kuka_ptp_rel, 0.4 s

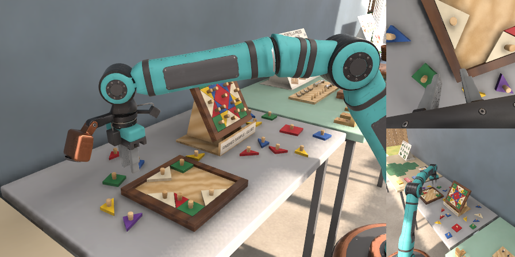R joints -33 30 69 -2 83 -39, 804 467 75, -3 -6 -100, -95 31 1, 34. Base. Camera 268 1105 526, 44 -81 -39, -88 -48 1

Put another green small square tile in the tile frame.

PTP_REL {A1 2.07, A2 3.44, A3 -4.06, A4 1.81, A5 -1.05, A6 -0.79}
